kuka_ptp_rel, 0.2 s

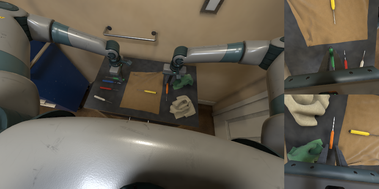R joints 80 29 -110 107 73 -69 -96, 530 -119 818, 0 0 -100, 3 100 0, 26. L joints 87 42 -119 116 73 -64 -13, 500 219 832, 0 0 -100, -100 3 0, 14. Torso joints 769. Base. Camera 115 10 1471, 41 6 -91, 15 -99 0

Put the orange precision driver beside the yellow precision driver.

R: PTP_REL {A1 -1.82, A2 -0.38, A3 -0.56, A4 -1.74, A5 -1.48, A6 1.32, A7 -0.98}
L: GRIP(0.0)
